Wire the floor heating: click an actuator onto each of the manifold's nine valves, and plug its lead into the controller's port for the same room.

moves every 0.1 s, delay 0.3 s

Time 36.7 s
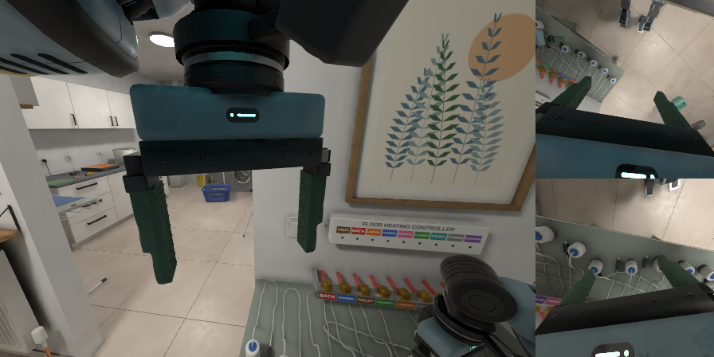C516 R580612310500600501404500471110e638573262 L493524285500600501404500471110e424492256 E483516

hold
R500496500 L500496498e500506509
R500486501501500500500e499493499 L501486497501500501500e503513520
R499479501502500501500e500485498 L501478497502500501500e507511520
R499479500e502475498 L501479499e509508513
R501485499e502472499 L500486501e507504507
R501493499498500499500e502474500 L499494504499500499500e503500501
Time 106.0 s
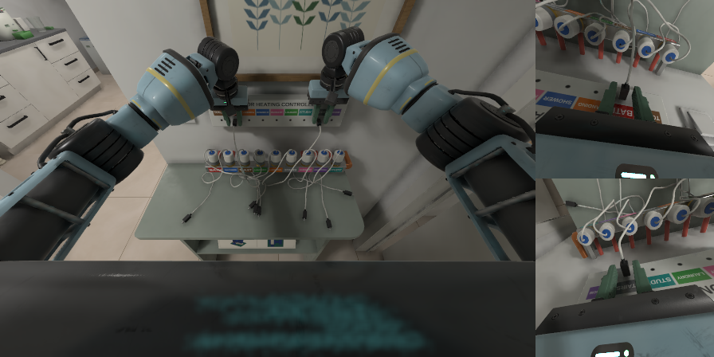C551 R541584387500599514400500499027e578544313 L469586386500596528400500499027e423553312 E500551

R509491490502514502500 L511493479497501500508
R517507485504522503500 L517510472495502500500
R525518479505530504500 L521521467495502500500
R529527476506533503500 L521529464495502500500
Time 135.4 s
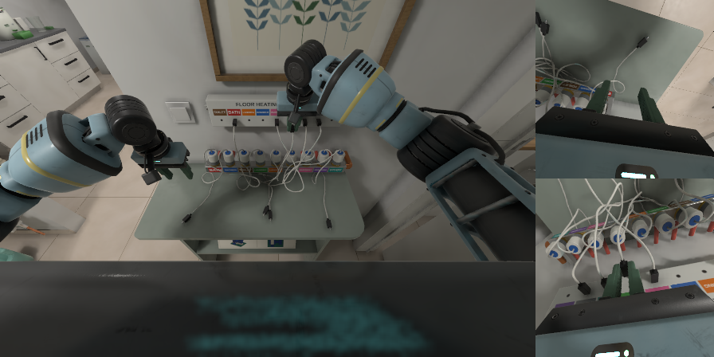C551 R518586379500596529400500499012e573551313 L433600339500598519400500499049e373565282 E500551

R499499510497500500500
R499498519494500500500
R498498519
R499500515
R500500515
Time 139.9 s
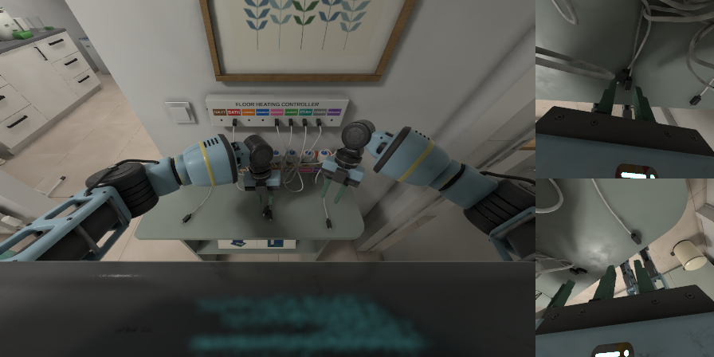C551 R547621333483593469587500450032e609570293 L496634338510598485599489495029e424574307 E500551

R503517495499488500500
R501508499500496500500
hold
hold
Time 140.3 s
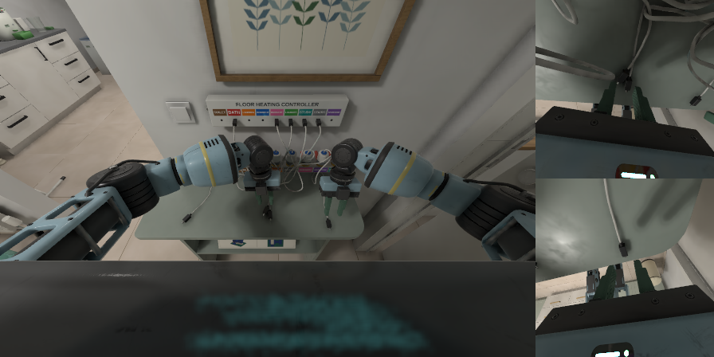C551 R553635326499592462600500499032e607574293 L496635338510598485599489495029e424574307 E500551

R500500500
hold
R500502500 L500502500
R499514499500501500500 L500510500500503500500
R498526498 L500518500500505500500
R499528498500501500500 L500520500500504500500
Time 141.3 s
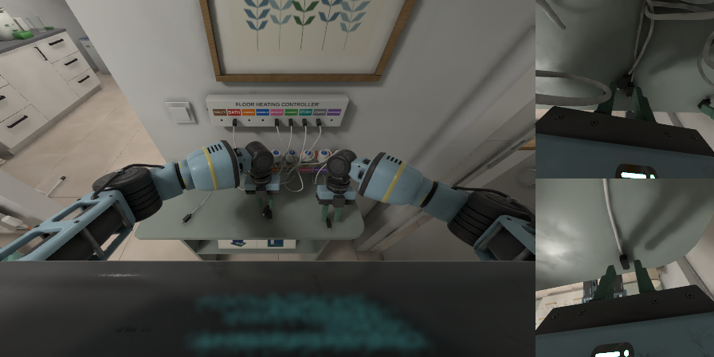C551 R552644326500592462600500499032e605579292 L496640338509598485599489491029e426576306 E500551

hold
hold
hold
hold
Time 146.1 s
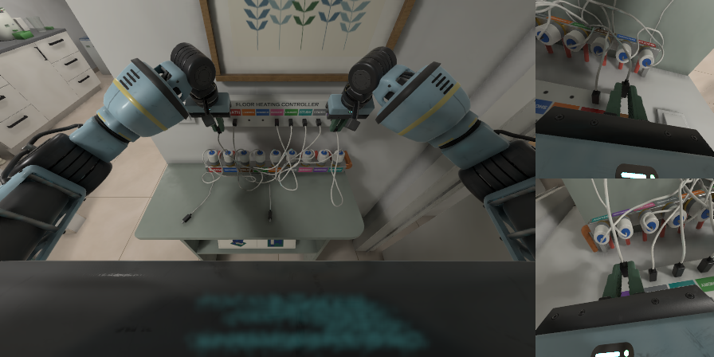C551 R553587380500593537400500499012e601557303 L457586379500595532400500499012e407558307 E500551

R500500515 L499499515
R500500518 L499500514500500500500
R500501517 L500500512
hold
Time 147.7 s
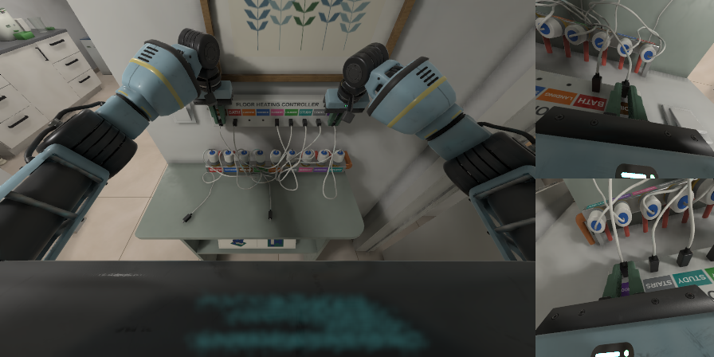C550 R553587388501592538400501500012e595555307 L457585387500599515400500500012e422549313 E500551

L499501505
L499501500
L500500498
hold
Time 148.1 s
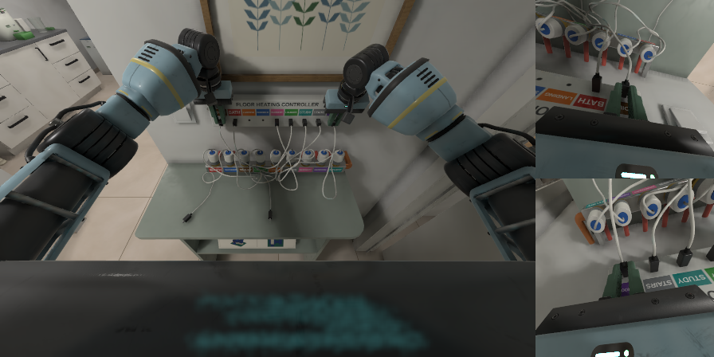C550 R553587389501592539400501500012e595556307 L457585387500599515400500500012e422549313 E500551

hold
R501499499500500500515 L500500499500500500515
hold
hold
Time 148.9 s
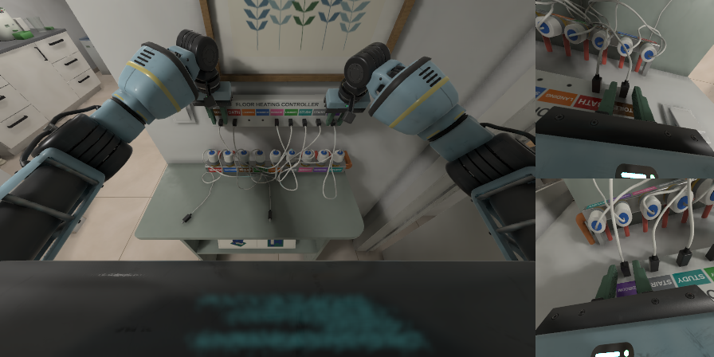C550 R553586388501592538400501500027e596555306 L457585386500598519400500499027e419551312 E500551

R499488495 L500487497
R498478490500497500500 L499477494
R494480486501490501500 L495479487e485492498
R488491484501482501505 L491491479500500500522
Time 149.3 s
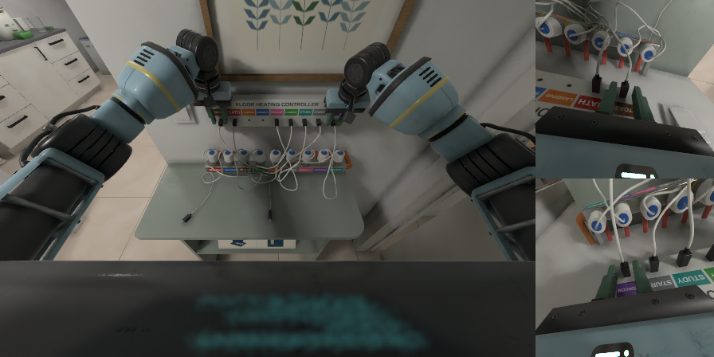C551 R553586388501592538400501500027e596555306 L457585386500598518400500499027e419551312 E500551

R480502479501472500500e514504492 L485506471
R472507474502465500500e514506491 L481515464
R469513470502462501500 L478520460500499500500e454515479
R468517469501461502500 L478522459e455511476
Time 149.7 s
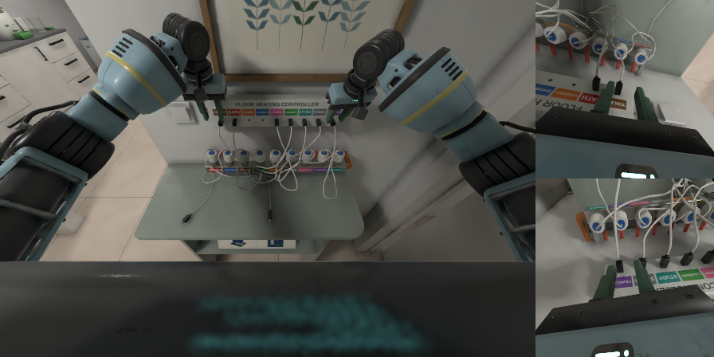C551 R549579381492592538402500480032e599554304 L454577379500598519400500499043e412549310 E500551

R469520469501461502500 L479523459500500500500e460513474
R470525469501461502500 L479525460
R470528470501461502500 L478524460
R470528470501461503500 L479522461
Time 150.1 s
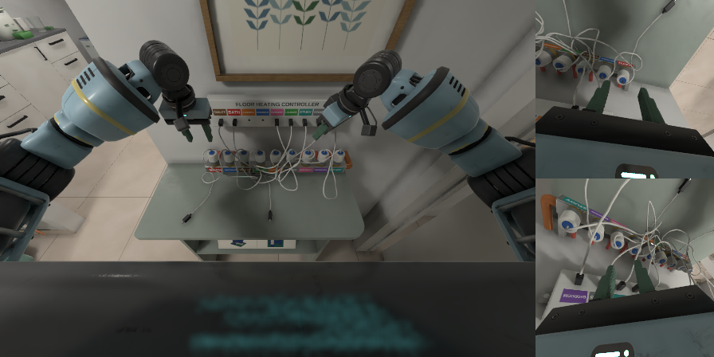C551 R536585368470591530430501429032e605558300 L445586361500598520400500499049e393556301 E500551

R471528471500461503500 L482519467
R472530472500461503500 L486516474
R473531474500461503500 L493509486
R473533475499461502500 L498503496
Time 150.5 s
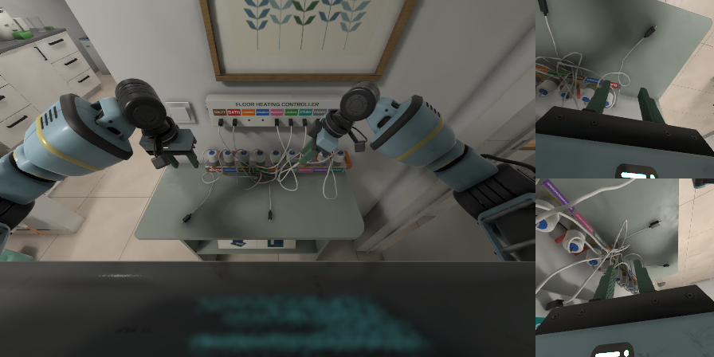C551 R523597354455589509482500402032e603566299 L436596344500598520400500499049e378562288 E500551

R474534477499461502500 L500500500
R475536480499461502500
R478539482498461502500
R481540485498464502500
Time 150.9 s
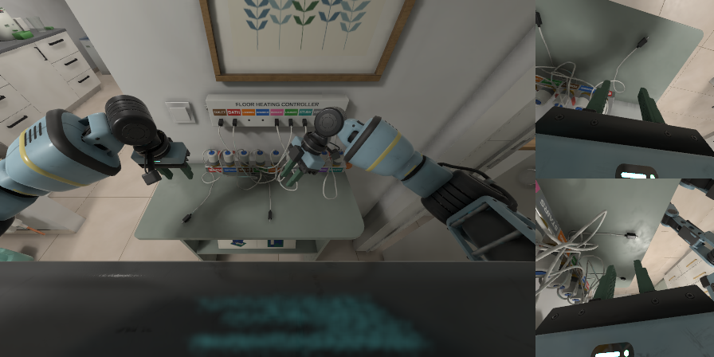C551 R511612342455587480540500408032e593573301 L433600339500598520400500499049e373563282 E500551

R487537491499472501500
R494530496500482501500
R498519499500491501500
R500509500
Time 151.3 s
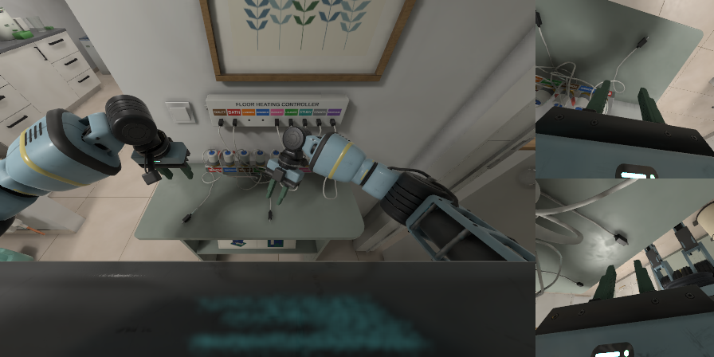C551 R502627335469585458580499440032e575578305 L433600339500598520400500499049e373563282 E500551

hold
hold
hold
hold
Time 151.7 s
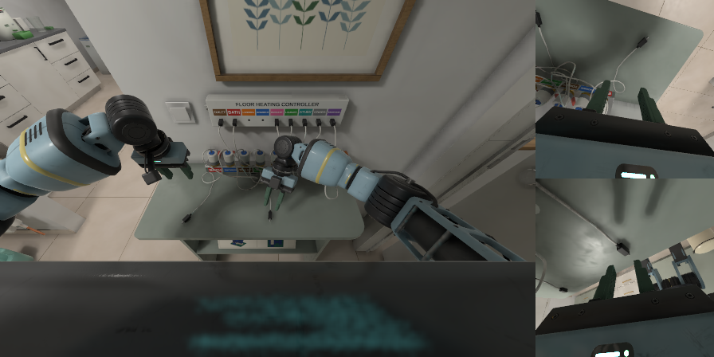C551 R500636334476585452589500454032e566580305 L433600339500598520400500499049e373563282 E500551

hold
hold
hold
hold
R500513499502500499500e500501499 L499504500501513500500
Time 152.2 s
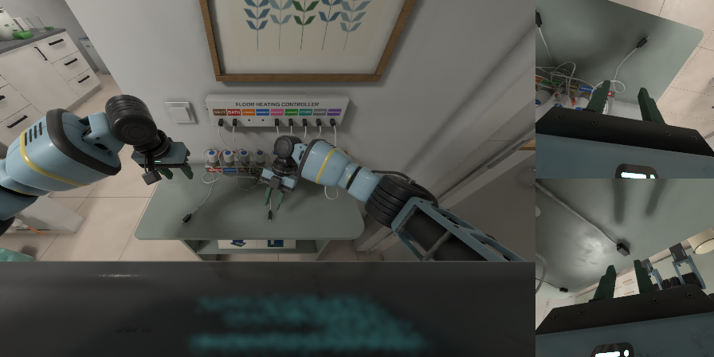C551 R500636334476585453589500454032e567580305 L433600339500598519400500499049e373563282 E500551

R500526498503500499500e499506497 L499509499502527500483
R500528498 L499512498502535499500
R500522499501500500467 L499513497501539499500
R500512500 L498513497502541499500
L499513497502541498500
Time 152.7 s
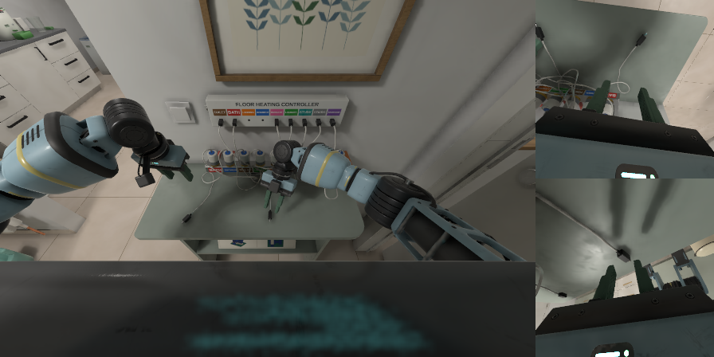C551 R501642334477586455589500454032e566582305 L433602339504598521402500519049e371563280 E500551

L498513496501541498500
L498513496501541498500e497499496
L498514496501542498500e499499499
R500499500500501500500 L498513496501541498500
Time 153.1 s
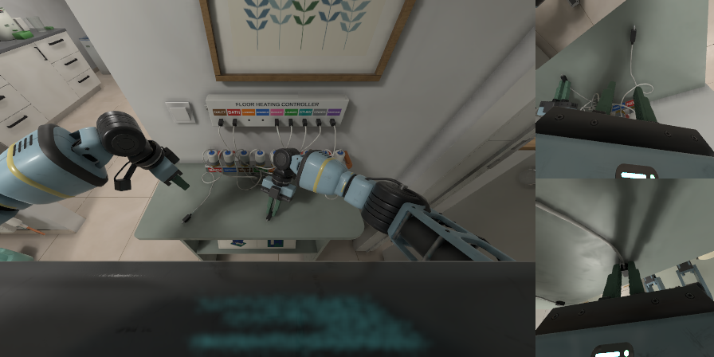C551 R501647334477586455589500454013e565584303 L432607338516597518425500566032e367564274 E500551

R499489498500503500500 L498513495500541498500
R496477496500507500500 L497513495500541498500
R489470491500518500500 L497513495500541498500
R483468487499530500500 L496514494500541498500
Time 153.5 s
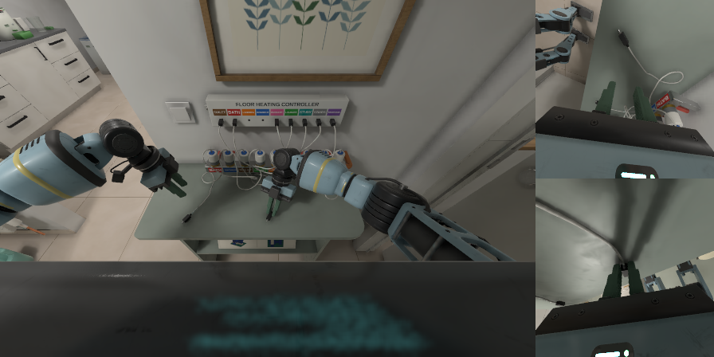C551 R501647334476586456589500454012e565584303 L431613336527596504486500599032e367564274 E500551

R483467493499536501500 L495513495499542498500
R484466502499539501500e524497496 L494513495499542498500
R485467512499540501500 L495513496499541499500
R487467520499540501500 L494514496499541499500
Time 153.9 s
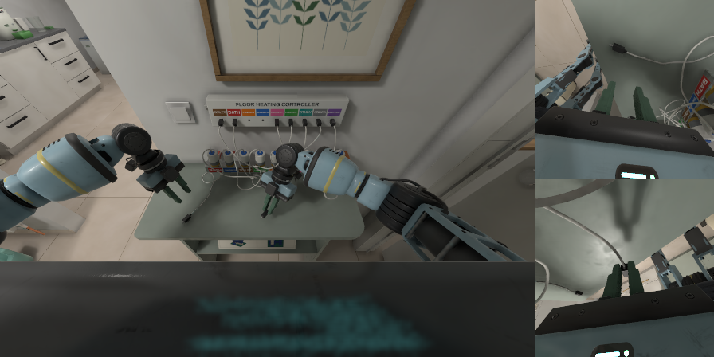C551 R497637331468587462578500437012e575584302 L430619334527595488539500592032e371567277 E500551

R489467525499540501500 L494514497498541499500e513501514
R490468527500540501500 L494514497498541500500e513500513
R491469529500539501500 L494514498498540500500e513501511
R491469529500539501500 L494514499498538499500
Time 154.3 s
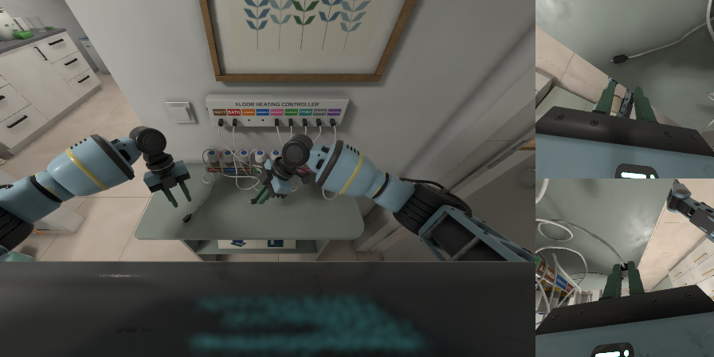C551 R489621335450586489522501402012e583582301 L427625331515594470590500544032e376569283 E500551

R492471530500540501500 L496514499499530500500
R493473532500541501500 L497513499499520500500
R493474533501540500500 L499509500499510500500
R494476532501540500500 L500506501500504500500
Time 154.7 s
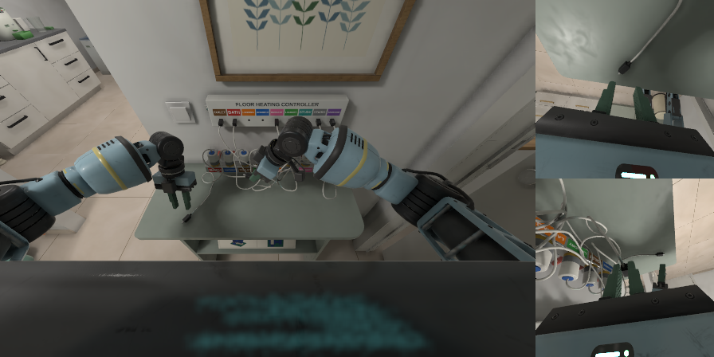C551 R486608346450585516470501405012e580578304 L425631331497593464600500492032e382570288 E500551

R495477532501540501500 L500503500
R496478531501539500500
R497483528501534500500
R498488525501527500500
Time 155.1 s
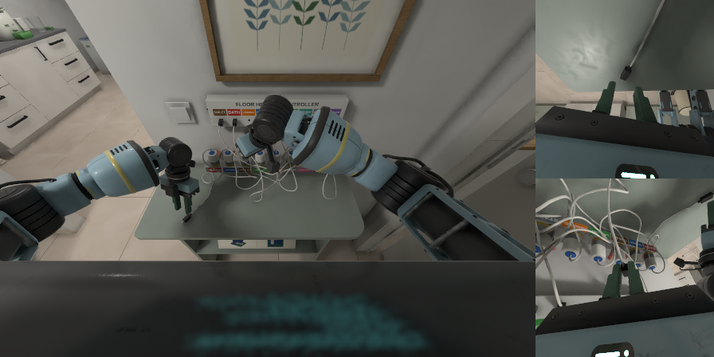C551 R482595361471584545416501445012e566572309 L424636331487593465594500465032e384571289 E500551

R500494522500516500500
R501497518500506500500
R501500511 L500500500
R500501505
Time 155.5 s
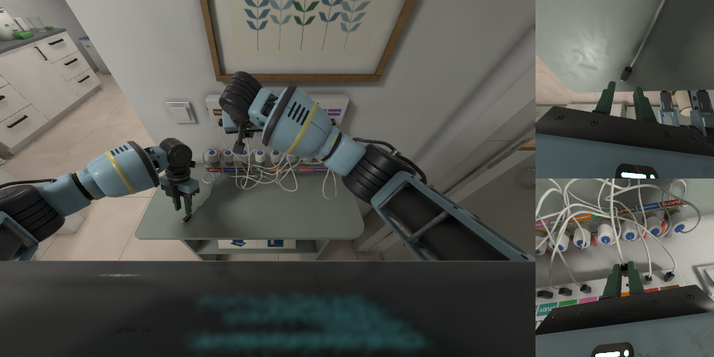C551 R481587374497584555400500494012e549564311 L424636330487593465594500465032e384571289 E500551

hold
R500500500
hold
hold
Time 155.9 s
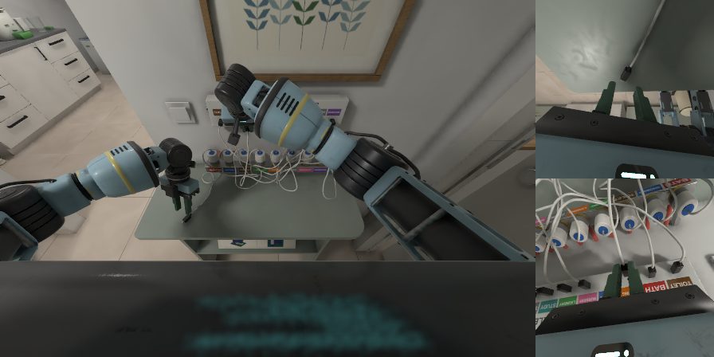C551 R481587379500584555400500499012e545561311 L424636330487593465594500465032e383571289 E500551

R501499507498501500500
R501498514496501500500
R499498515496500501500
R499499514
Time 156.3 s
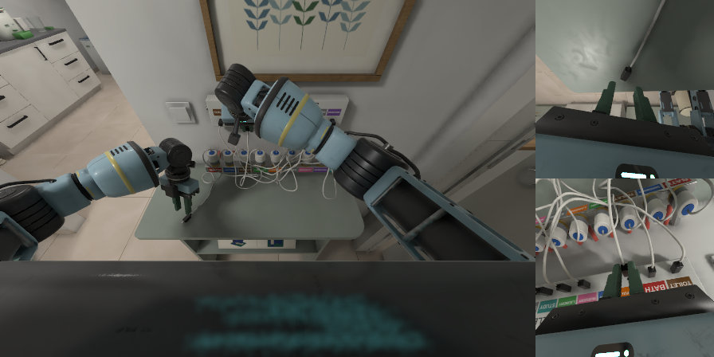C551 R481587380500584555400500499012e545561311 L424636330487593465594500465032e383571289 E500551

R500500515
R500501517
R500501514
R500501514503500500500
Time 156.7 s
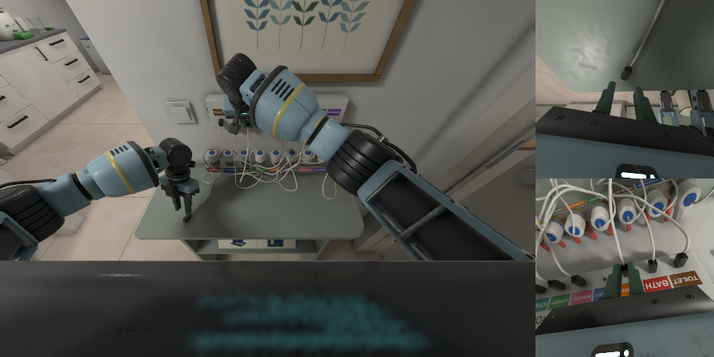C550 R481586386500587550400500500012e540557311 L424636331487593465594500465032e383571290 E500551

hold
hold
R501501506
R501501500e514506503
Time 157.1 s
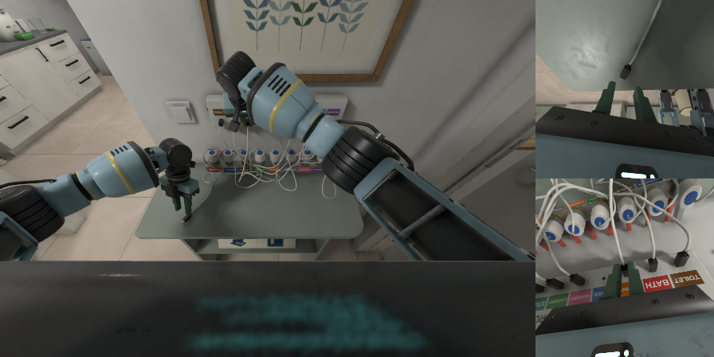C550 R481586387500587548400500500012e537555311 L424636331487593466594500465032e383571291 E500551

R501501498
hold
hold
hold
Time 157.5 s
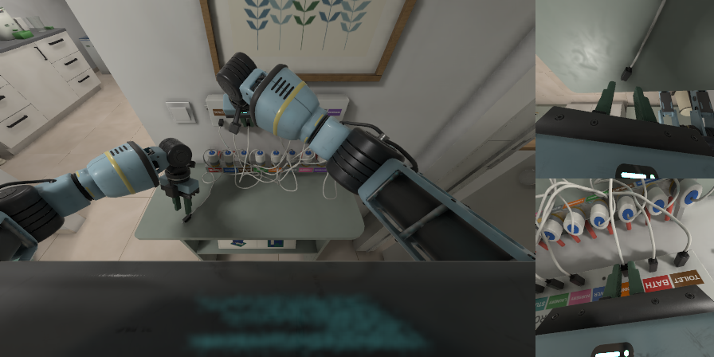C551 R481586385500586550400500500012e540556310 L424636330487593465594500465032e384571289 E500551

R501500499500500500515 L500513498498501501500
L500526496497502502500
L500529497497502501500
R500498498 L499523499499501500467
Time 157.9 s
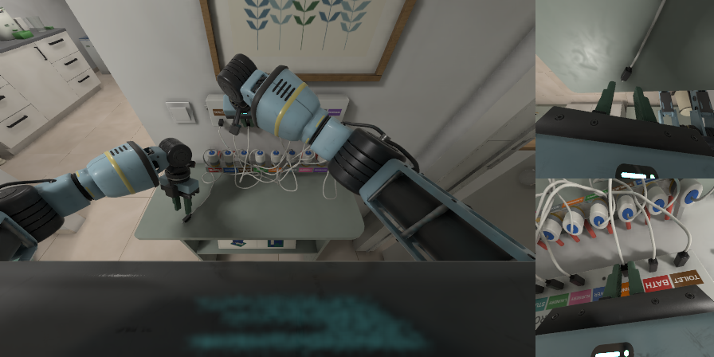C551 R481586385499586551400500499012e541556311 L424636330487593465594500465032e384571289 E500551

R500489493 L499513499
R502480486500500500522
R510483481498500500500
R520493479496500500500
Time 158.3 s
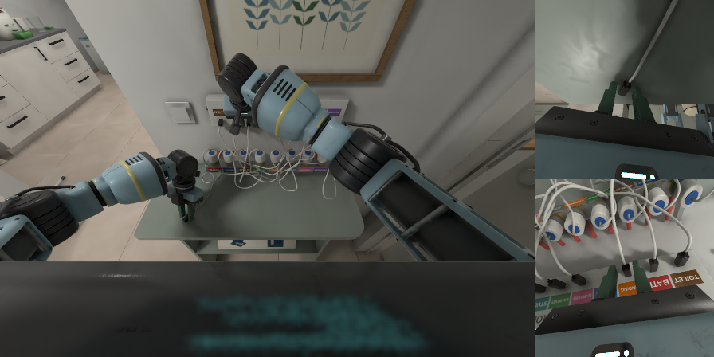C551 R481586385499586551400500499027e541556311 L424647329485591462593500463028e387576290 E500551

R532503478495500500500
R540510475494500500500 L500499500
R544514474493500499500 L501489501500497500500
R544514475493500499500e544515495 L503478501500493500500
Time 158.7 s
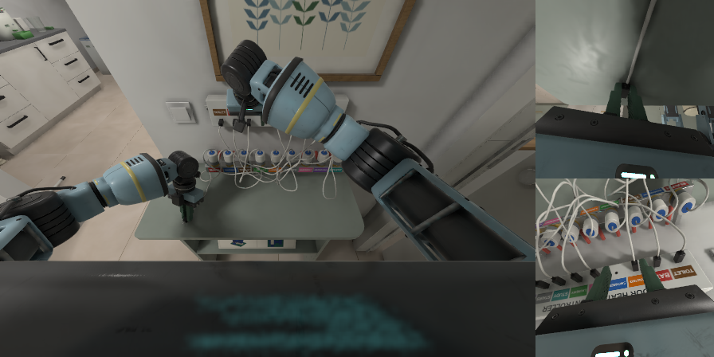C550 R486579377499587549400499499049e548557312 L424648329485591462593500463012e387576290 E500551

R543514475494500500500e549504494 L508475502500484500500
R544516474493500500500e554495492 L514476502500475500500
R544516474493500500500e554490490 L522474505501468500500
R544516475493500500500e549496486 L528473506500463500500
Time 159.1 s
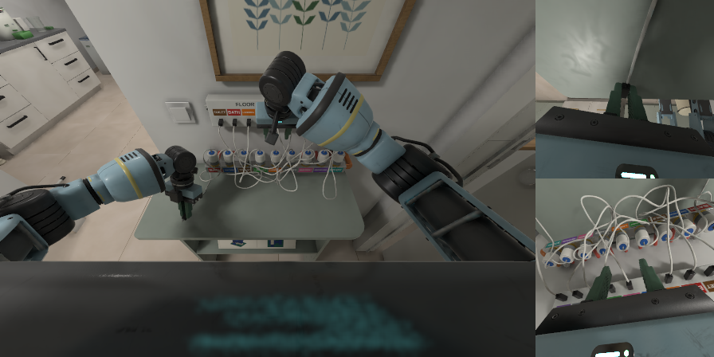C551 R506585365499592540400500499049e567565311 L425642329488592461596500471012e386575290 E500551

R545516474493500500500e546498482 L531472508500460500500e499494502
R544515474493500500500e545496479 L533472511501460500500
R544515474493500500500e542499477 L534474513501460501500
R542515476493500500500e537503475 L533477514500461501500
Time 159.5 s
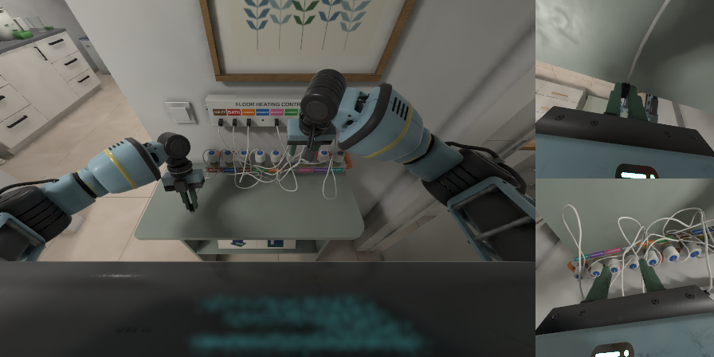C551 R526591354499595532400500499049e590564306 L435630331509592461598500522012e385573290 E500551

R536512479495500500500 L532476516500461500500
R528509483496500500500 L532476517500460500500
R515506490 L532478517500460500500
R504501498 L531477518501460500500
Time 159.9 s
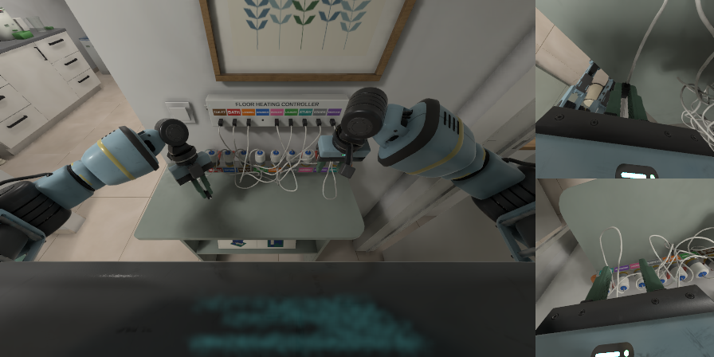C551 R545598343499597523400499499049e609563296 L450619337528592474568500573012e385571291 E500551

R500500501 L530478518500460501500
L529479519500460501500
L530479520500460500500
L529481521500460500500e521491516
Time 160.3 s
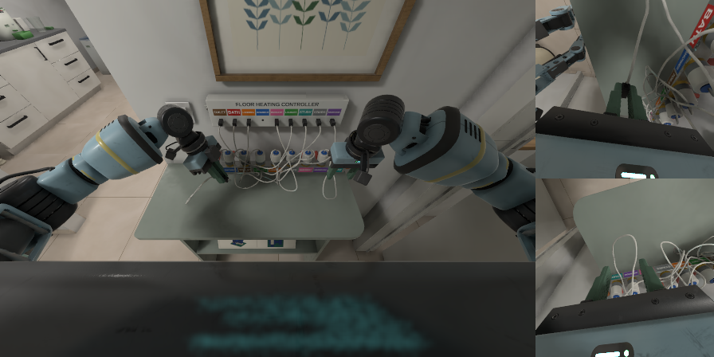C551 R550600340499598520400499499049e615564291 L464608345538593495514500599012e388570293 E500551

L528482522500460501500
L527482522500460501500
L526482522499460500500
L524483523500460500500
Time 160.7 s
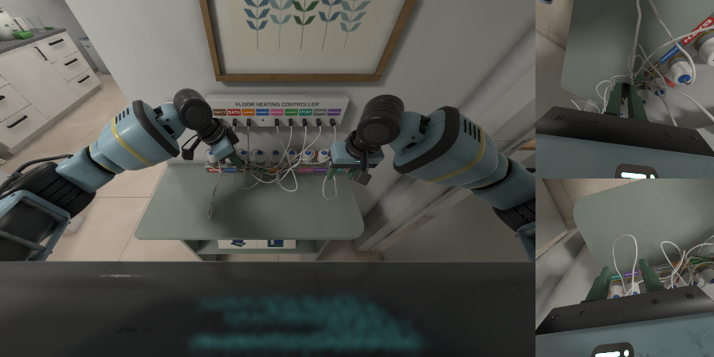C551 R550600340499598520400500499049e615564291 L477600354533593517455500589012e396567300 E500551

L521484525500460500500
L518485526500461500500
L513487525500466500500
L509491523500473500500
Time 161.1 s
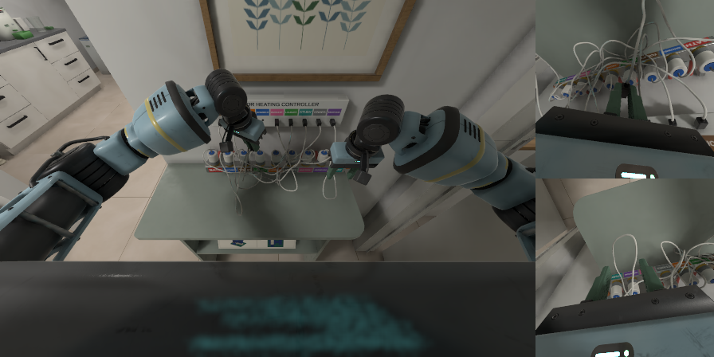C551 R550600340499598520400500499049e615564291 L488592364517593532412500547012e412563308 E500551

L505495520500484500500
L502498517500493500500
L500499511
L500500505
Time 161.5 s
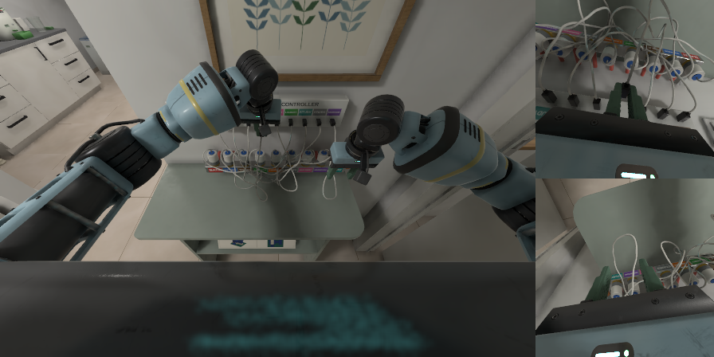C551 R550600340499598520400500499049e615564291 L493587375501593536400500502012e430557312 E500551

hold
hold
L499500511503500500500e500495501
L499499521506501500500e503493501
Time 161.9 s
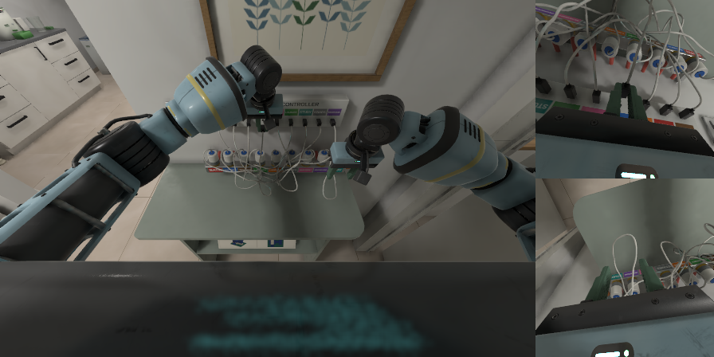C551 R550600340499598520400500499049e615564291 L493586379499593536400500499012e435555313 E500551

L499498521
L500499517
L500500516501500500500
L500500517
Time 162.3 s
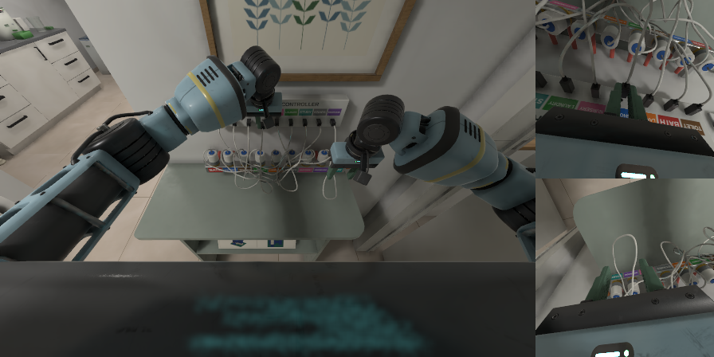C551 R550600340499598520400500499049e615564291 L493586385500591540400500500012e435553313 E500551

L500500515
L499500515503500499500
hold
hold
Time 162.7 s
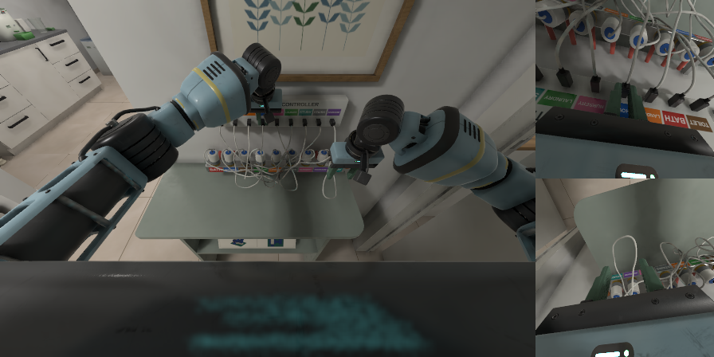C550 R550599340499598520400500499049e615564292 L493586389499592539400499500012e441551314 E500551

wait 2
L500500504
L500500493
L500500482
L500500474499500500500
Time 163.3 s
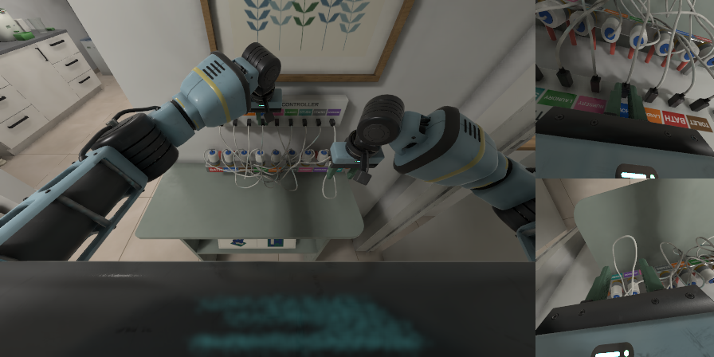C550 R550599340499598520400500499049e615564292 L493586389499592538400500500012e441551314 E500551

L500499478
L500499492
hold
L500502501
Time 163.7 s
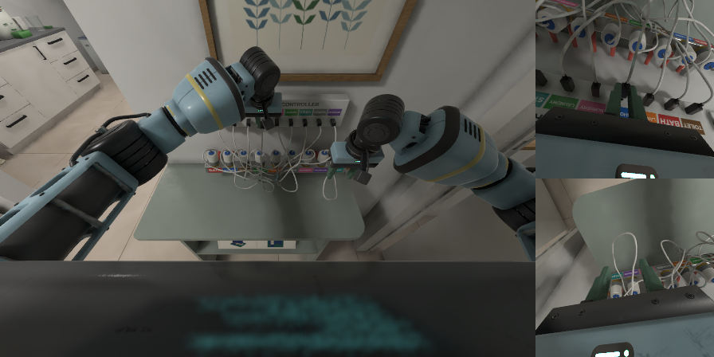C551 R550600339499598520400499499049e615564290 L493586383500591542400500500012e433554312 E500551

hold
hold
hold
hold
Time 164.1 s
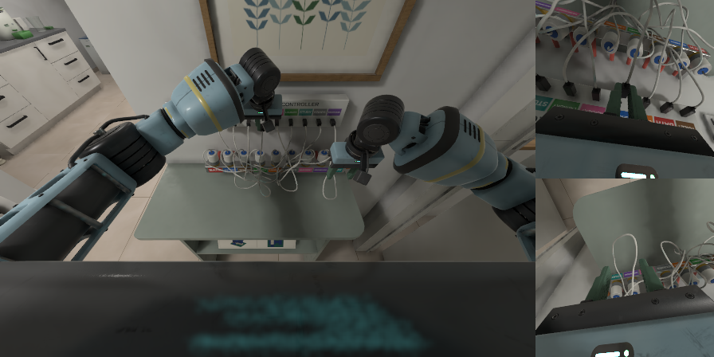C551 R550600340499598520400500499049e615564290 L493586380500591541400500499012e433555312 E500551

hold
hold
hold
hold
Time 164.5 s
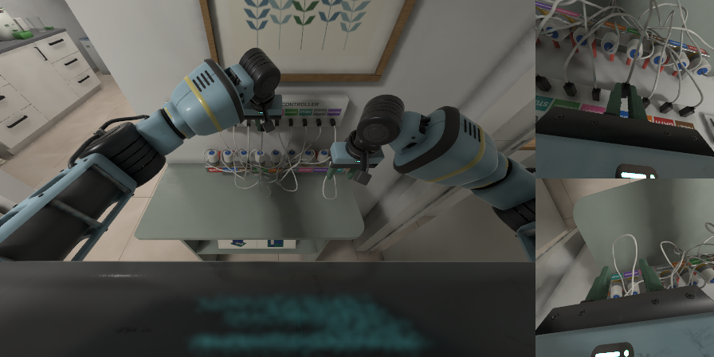C551 R550600340499598520400500499049e615564291 L493586380500591541400500499012e433555313 E500551

hold
hold
hold
hold
